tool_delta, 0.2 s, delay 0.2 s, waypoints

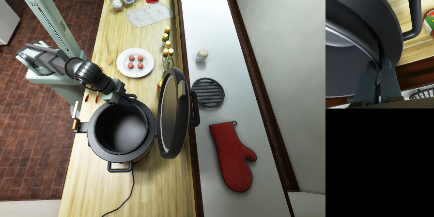R -109 620 290, 49 87 -8, 18 -2 98, 10. Camera 680, 7 92 39, 100 -8 0

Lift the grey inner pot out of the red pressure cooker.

R473499452503500499490
